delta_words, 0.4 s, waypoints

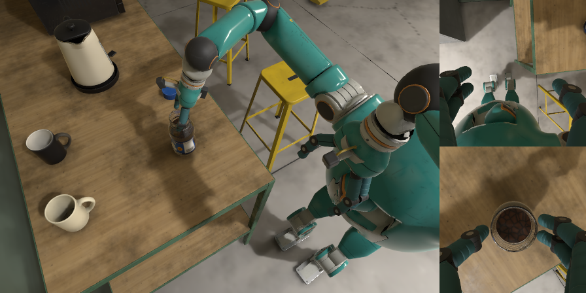R -111 624 487, -31 95 1, -2 -1 100, 61, tips 0 -39 146, 12 39 147, -12 39 147. L 194 468 217, -24 97 -1, -39 -8 92, 102, tips 0 60 147, 12 -59 148, -12 -59 148. Camera 792, 1 85 52, 100 -1 0

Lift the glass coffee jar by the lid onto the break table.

R left 6 up 46 away 24 ccw 1 tipright 2 open 29t500484500i500514500m500514500 L left 47 down 54 away 50 tipnear 2 cw 7 tipleft 15 close 3t500497499i500502499m500502499
